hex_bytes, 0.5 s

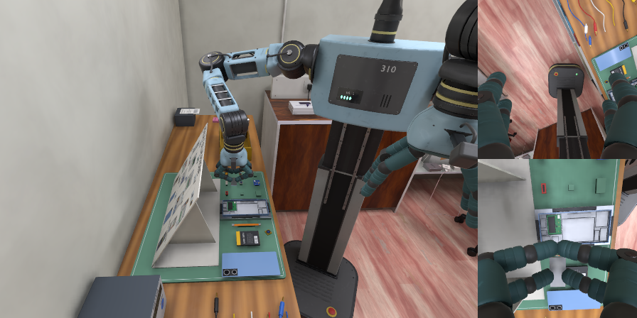R -8 521 690, 1 99 14, 100 -1 1, 0, tips 19 -6 109, 19 7 109, -19 12 110, -19 -12 110. L 266 245 290, 0 100 0, -89 0 46, 112, tips 19 66 131, 19 -66 131, -19 -66 131, -19 66 131. Base. Camera 676, 1 54 84, 100 -2 0

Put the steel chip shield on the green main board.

88A76DCE582080E7AEFFF800800800800800800800800800800800800800800800800800800000800800800800800800800800800800800800800800800
